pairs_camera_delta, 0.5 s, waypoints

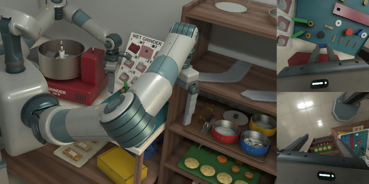R 110 58 1099, -7 84 53, -60 -46 66, 128. L -141 -22 1758, -7 84 53, -8 53 -85, 30. Base. Camera 1012, 7 -84 -53

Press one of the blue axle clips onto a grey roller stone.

R: position x=+0 y=+0 z=+0 rotation rx=-0.2 ry=+0.1 rz=-0.1 | L: position x=+8 y=-45 z=-11 rotation rx=+0.1 ry=+0.2 rz=-0.2 grip=-15 | base forward=+0 left=+0 turn_left=+0.0
